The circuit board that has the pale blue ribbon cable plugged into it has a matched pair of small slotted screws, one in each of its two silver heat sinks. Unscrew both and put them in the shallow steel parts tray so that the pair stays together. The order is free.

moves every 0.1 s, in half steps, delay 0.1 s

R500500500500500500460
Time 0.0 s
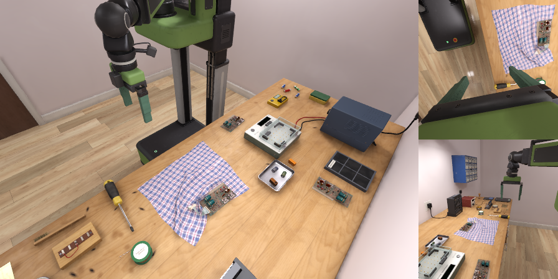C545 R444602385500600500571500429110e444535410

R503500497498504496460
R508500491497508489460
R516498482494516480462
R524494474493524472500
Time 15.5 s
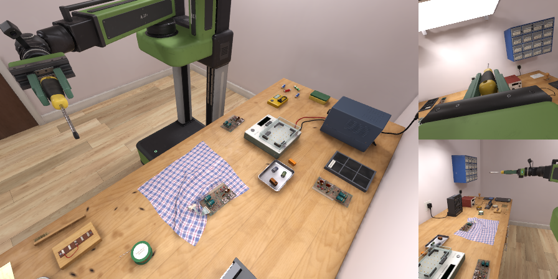C545 R423557340562506422422500438033e392553415

R499480501e501480501
hold
hold
R500498500
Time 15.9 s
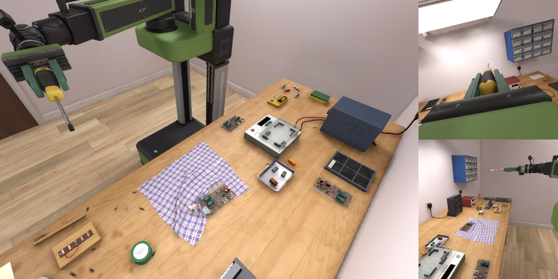C545 R423554340562506422422500438033e392550415

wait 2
R521512495506496503500
R546526488512490505500
R577546482520484508500
R601562479529478510500
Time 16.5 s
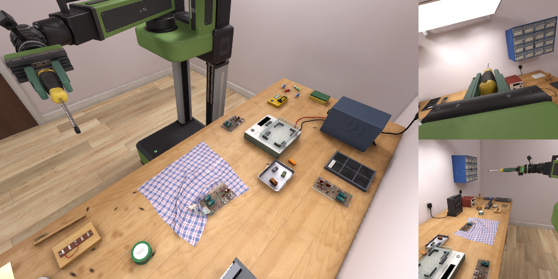C545 R426556339564508424423501436033e394550413

R613572482532476513500
R615578484535474516500
R613578490535476516500
R609578492535478519500
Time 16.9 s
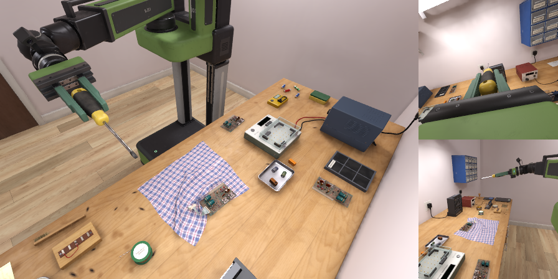C545 R445567336572525436432508427033e404550403

R606576497533480520500
R600574501533482520500
R596572505533484523500
R592570506533484523500
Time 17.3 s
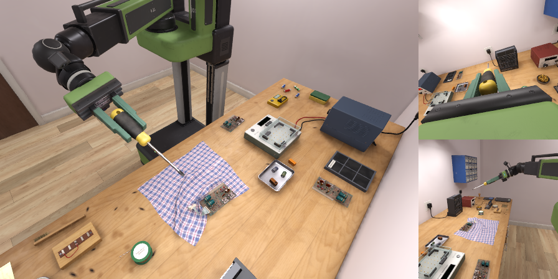C545 R463580335575545452440516421033e417550392

R588568508532486524500
R584568510529488524500
R580566511526490527500
R577562514526490527500
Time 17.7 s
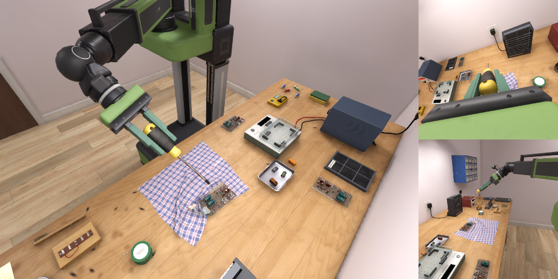C545 R479592336571563469444523420033e433550382

R574556514527492530500
R570554513525494532500
R567550513522496532500
R564548513521496533500
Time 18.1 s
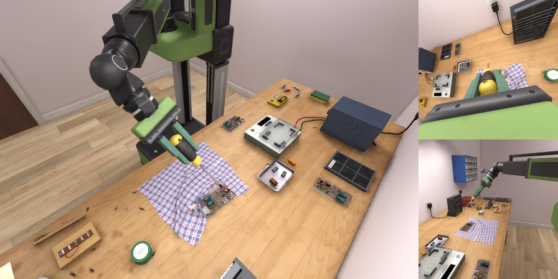C545 R494604339558580485443526422033e456550373

R561544513518498533500
R559540513517500535500
R557534512514502535500
R557530512513502536500
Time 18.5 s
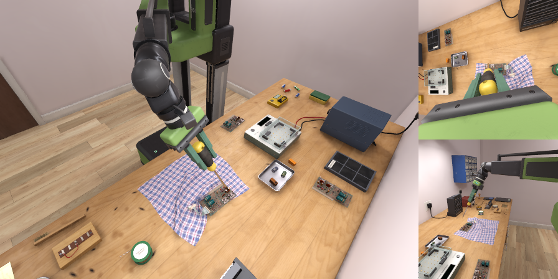C545 R503611341543590494440524424033e470550369

R556526511510502536500
R556520511507502537500
R555516508504504537500
R553510508501506537500
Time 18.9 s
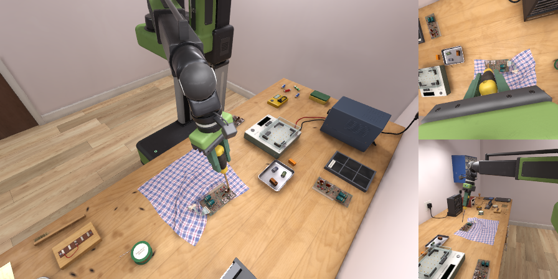C545 R513616343522598500435515426033e491550367

R547506505500506530500
R536504506499504524500
R521500503
R510500501
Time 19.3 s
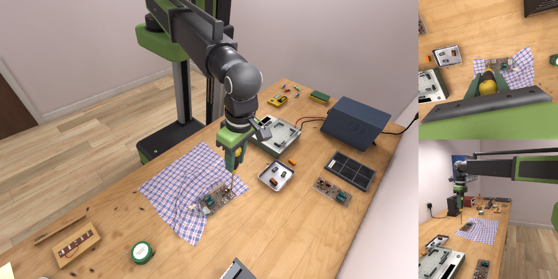C545 R521617344503600500431502428033e509550367

hold
hold
R501500499500508500500
R501500499500512500500
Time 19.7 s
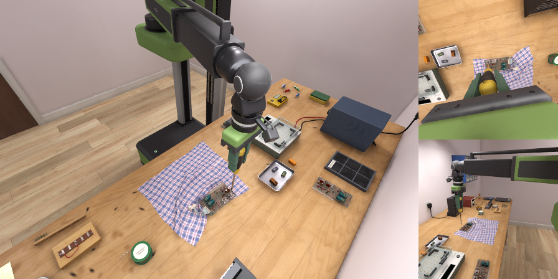C545 R523617344500600500430500428033e512550367

R501500499500512500500
hold
hold
hold
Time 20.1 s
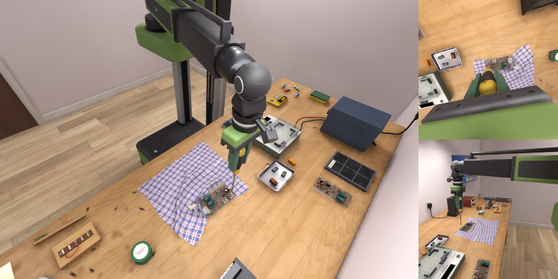C545 R523617344500600500426500432033e512550367

R501500501
R503500500
hold
hold
hold
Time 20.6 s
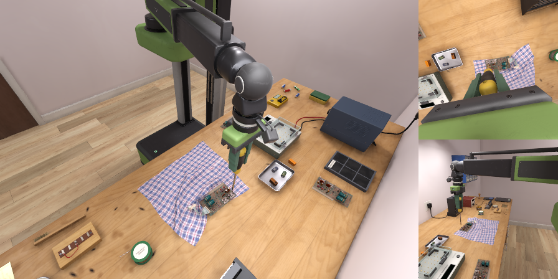C545 R523617344500600500426500433033e513550367

hold
R499500501
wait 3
R499502499
R499510499e503512500
R500526500e503526500
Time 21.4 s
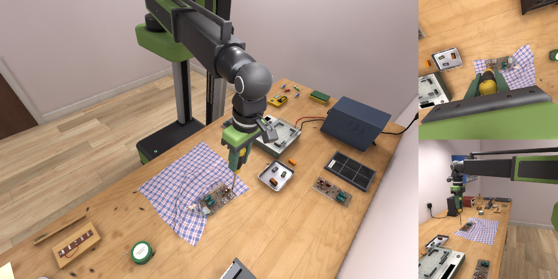C545 R523617344500600500426500433033e513550367

R500538500e503540500
R500542500e503542500
R500530500e503532500
hold
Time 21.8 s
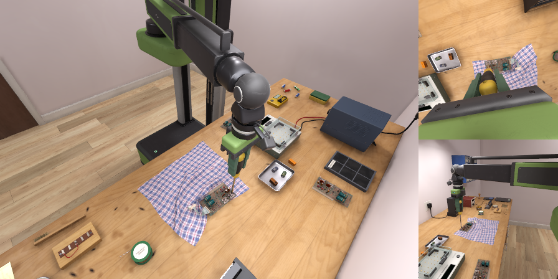C545 R523623344500600500426500433033e513555367

hold
hold
hold
R500502500500492500500
